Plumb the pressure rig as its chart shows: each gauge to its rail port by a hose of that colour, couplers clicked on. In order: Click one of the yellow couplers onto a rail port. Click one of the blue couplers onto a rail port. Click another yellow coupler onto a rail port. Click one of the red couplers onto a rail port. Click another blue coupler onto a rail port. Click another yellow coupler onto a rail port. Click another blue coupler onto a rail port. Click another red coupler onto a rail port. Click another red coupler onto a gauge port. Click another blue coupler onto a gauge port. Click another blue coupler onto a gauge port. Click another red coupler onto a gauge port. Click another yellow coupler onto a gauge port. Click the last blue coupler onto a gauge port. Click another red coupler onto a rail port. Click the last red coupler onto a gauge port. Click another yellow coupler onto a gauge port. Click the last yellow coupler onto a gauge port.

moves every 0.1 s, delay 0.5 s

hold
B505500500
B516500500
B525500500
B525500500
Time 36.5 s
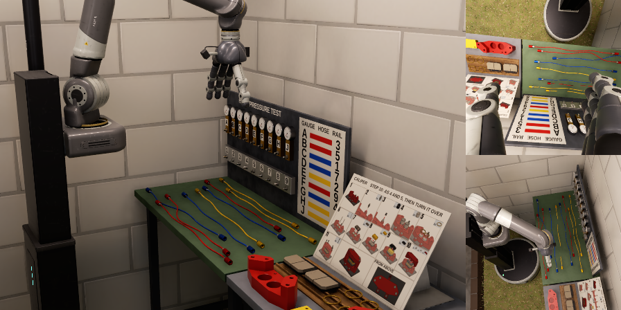C514 R500571728500600500450500587152t500408676i530590678m500590678r470590678e405475737

B514500500
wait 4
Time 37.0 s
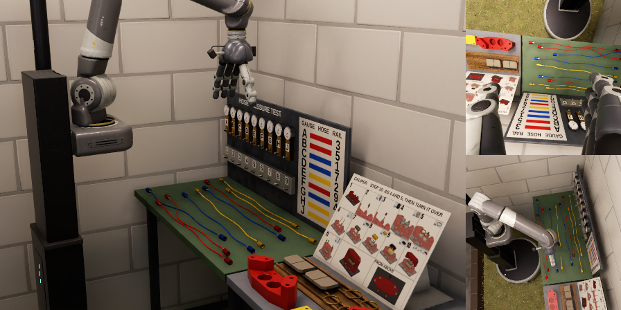C514 R507571732500600500450500587152t500408676i530590678m500590678r470590678e410475740

hold
hold
hold
hold
hold
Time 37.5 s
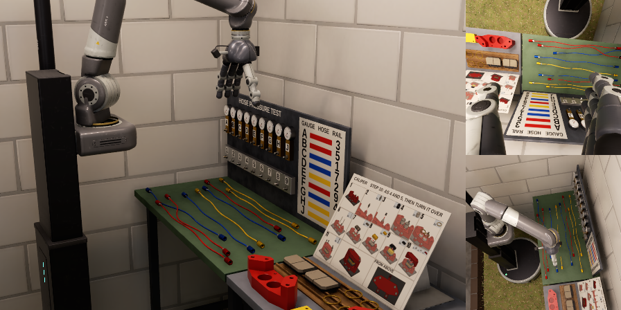C514 R508571733500600500450500587152t500408676i530590678m500590678r470590678e413475742

Ri500502499r500502499
Ri500510495r500510495
Ri500520490r500520490
Ri500523487r500523487
Ri500525484r500525484
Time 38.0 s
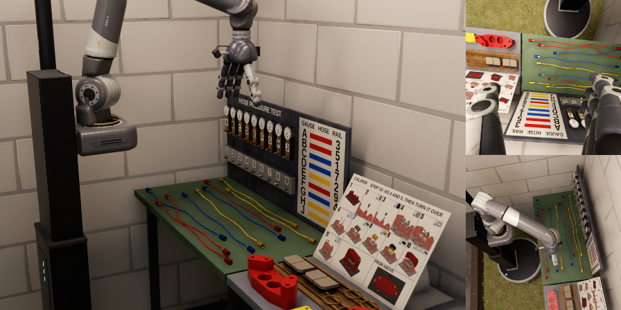C514 R508571733500600500450500587152t500408676i530590678m500590678r470590678e413475742

Ri500516489r500516489
Ri500511491r500511491
hold
hold
R501505506500502500500t500508500m500493500
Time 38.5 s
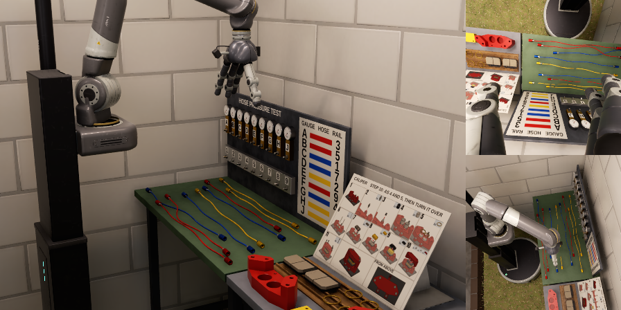C514 R508571733500600500450500587152t500407676i530611668m500590678r470611668e413475742

R502512513500504499500t500512500i500503497m500488500r500503497
R504521523499507498500t500511500m500489500
R505528531499510497500t500509499m500490499
R504531536500511497500t500508499m500490499
R503533538500512497500t500507500m500489500
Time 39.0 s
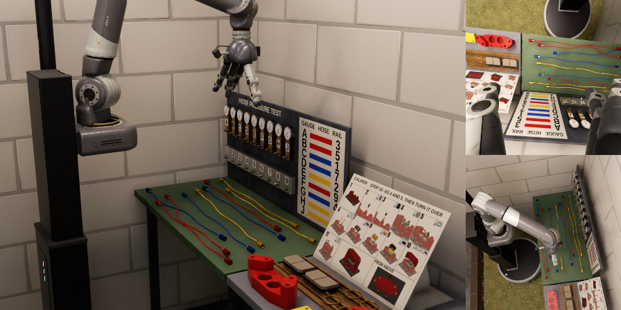C514 R508571733500600500451500587152t500407676i530622660m500590678r470622660e413475742

R501533540501512496500t500507500m500488500
R498532541502512496500t500507500m500488500
R495531540502513496500t500507500m500488500
R492531540502513496500t500508500m500488500
R490531540503512496500t500508499m500488500
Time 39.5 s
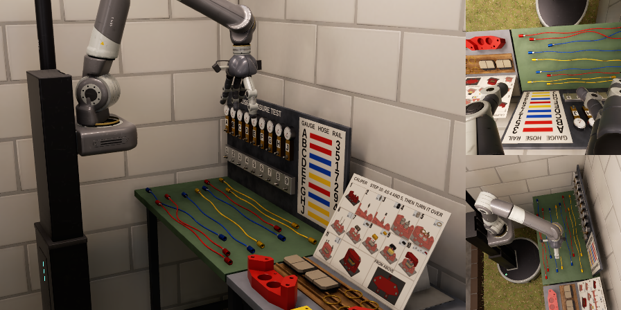C514 R510583746503600499464502593128t500422676i530621660m500573678r470621660e417476744

R487530540504512496500t500509500m500488496
R484529540505513497500t500509500m500488491
R482528539506513497500t500510500m500487484
R481526537506512497500t500510500m500488486
R481524533505511498500t500510500m500489491
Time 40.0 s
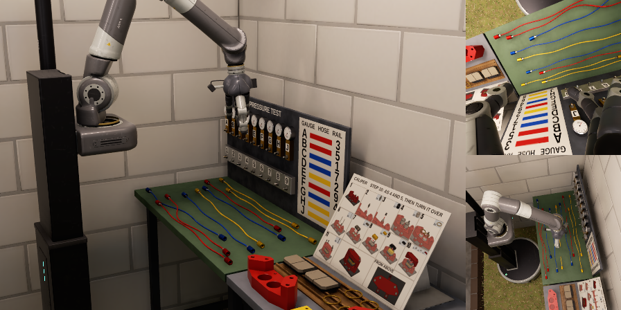C514 R508601768509600499489502599101t500432676i530621660m500556678r470621660e422477749

R485518525504508499500t500511494m500490496
R490511516503505499500t500512489m500494499
R495505507502503499500t500512485m500495500
Rt500513486
Rt500510491m500498500
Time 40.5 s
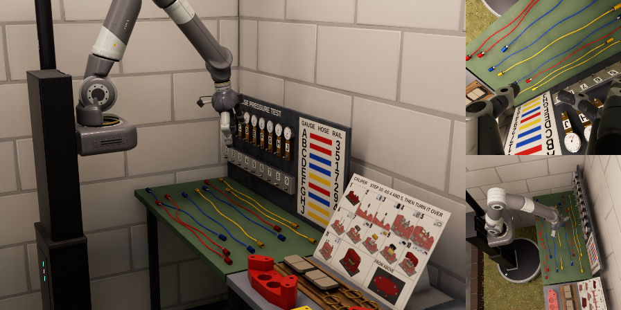C514 R499617790515599505513493599068t500444676i530621660m500535664r470621660e426479756

Rt500508496
Rt500505499
R500500500t500505501
R500501501501501500500t500504501i500505496r500505496
R501502503501502500500
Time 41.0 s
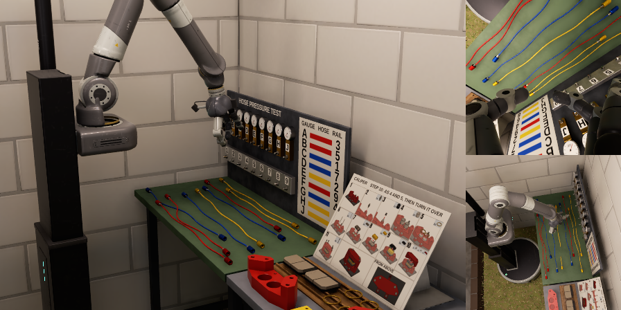C514 R494623798517598508523489597039t500463662i530621660m500525660r470621660e427480759

R501504504501503500500t500501500
R501505506502505499500i500501499r500501499
R501506508503507499500
R501507509504507499500
R502508510505508499500
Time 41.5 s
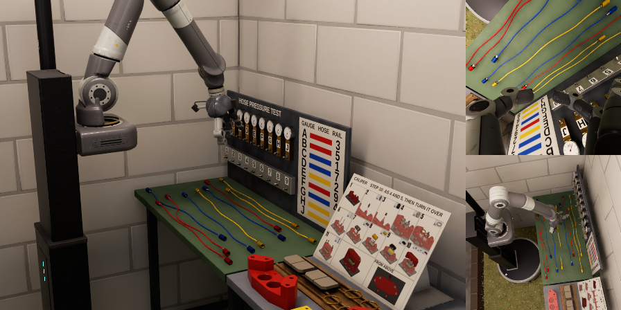C514 R494623798517598508523488597029t500472658i530622660m500525660r470622660e427480759

R502509512505510499500e508504502
R501510513506511499500
R501511514507512499500
R501512515507513499500
R500512517508513499500
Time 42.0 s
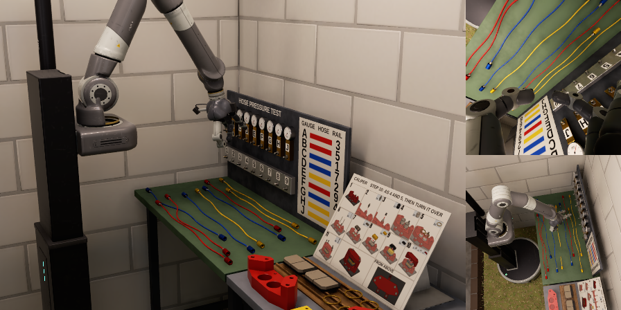C514 R494627802519597512534482592028t500473658i530625657m500525660r470625657e429481762

R499512517509514499500
R499512517509515499500
R498513518510515500500
R498513519511515501500
R498513518511515502500e512509508
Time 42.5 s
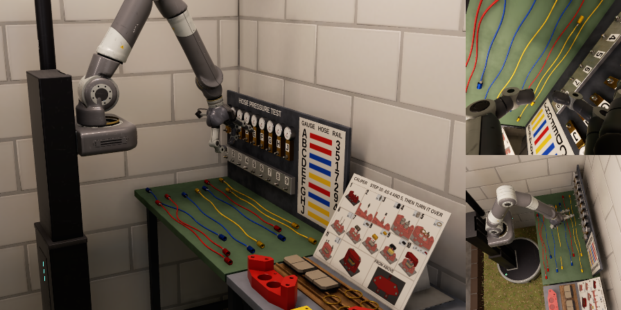C514 R495633811524595518555472579028t500473658i530625657m500525660r470625657e433484765

R497512518511516502500e509509512
R494514522514518503500e510511514
R494513520513517503500e509511513
R494511518512516503500e509510512
R493510516512516503500e508511512
